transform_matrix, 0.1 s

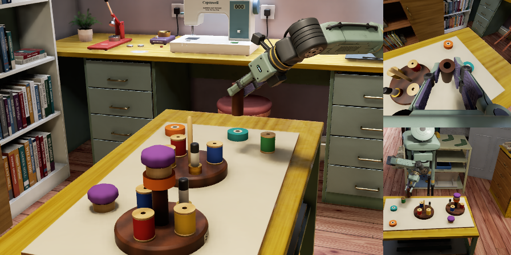R 704 -194 201, 66 -45 -60, -56 -83 0, 29. Base. Camera 562 1062 537, 20 -92 -33, -98 -20 -2
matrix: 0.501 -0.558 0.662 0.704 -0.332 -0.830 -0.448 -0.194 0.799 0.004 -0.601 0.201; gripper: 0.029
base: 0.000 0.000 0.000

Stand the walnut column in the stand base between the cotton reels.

matrix: 0.549 -0.413 0.727 0.729 -0.245 -0.911 -0.332 -0.165 0.799 0.004 -0.601 0.212; gripper: 0.024
